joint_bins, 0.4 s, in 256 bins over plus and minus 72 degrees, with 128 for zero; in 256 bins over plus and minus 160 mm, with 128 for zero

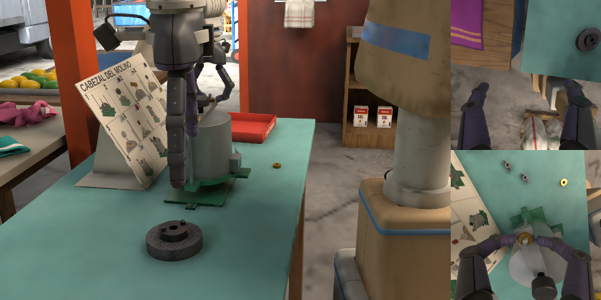R joints 104 42 -122 92 -66 9 -7, 413 -350 193, 0 0 -100, -84 54 0, 30, tips 0 -24 130, 0 23 131. L joints 122 44 -115 101 -83 21 -126, 392 339 329, 0 0 -100, 0 -100 0, 126, tips 0 75 146, 0 -74 147. Torso joints 601. Base. Camera 323 855 522, 4 -93 -36, -100 -4 -3

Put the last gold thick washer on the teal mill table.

128 128 128 128 128 128 128 41 128 132 128 128 124 128 128 128 128 128 128 128 128 255 128 128 128 128 128 128 128 128 128 128
